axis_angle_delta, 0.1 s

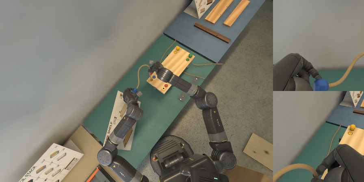R 699 -110 1220, 37 53 -77, 61 -76 -22, 0, tips 15 37 125, 16 53 126, 6 45 62, -10 43 56, -22 42 51. L 597 54 1248, 37 -53 -77, -82 -57 0, 13, tips 15 -27 124, 15 -65 125, 7 -45 62, -10 -43 56, -22 -42 51. Base. Camera 261 65 2162, 34 -2 -94, -42 -90 -13

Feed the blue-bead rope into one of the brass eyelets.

right position: 0.0 0.0 0.0; thumb: 0.4 2.8 -1.3; index: 0.6 -2.7 -1.3; middle: 0.0 0.0 0.1; ring: 0.0 0.0 0.0; little: 0.1 -0.1 0.0
left position: 0.0 0.0 -0.1; rotation: 0.47 0.85 -0.25 0.1; gripper: 0.0; thumb: 0.3 -2.6 -0.9; index: 0.4 2.5 -1.0; middle: 0.0 0.0 0.0; ring: 0.0 0.1 0.0; little: 0.1 0.1 0.1
base: 0.0 0.0 0.0
